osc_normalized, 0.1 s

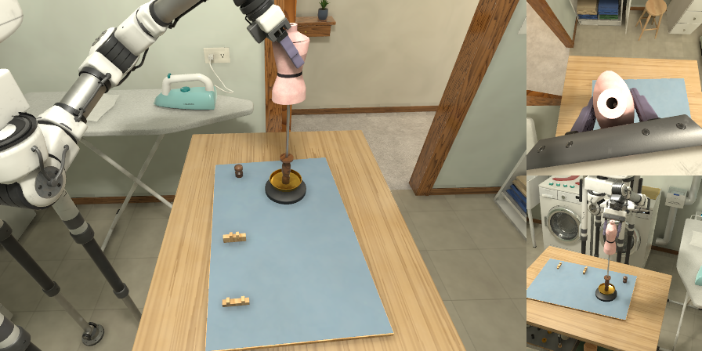R 742 300 422, 56 9 -83, 32 -94 11, 56. Base. Camera 728 -407 680, -6 75 -65, 100 7 -2

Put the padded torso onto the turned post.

[0.000, 0.001, -0.016, 0.000, 0.000, 0.000, 0.16, 0.000, 0.000, 0.000]
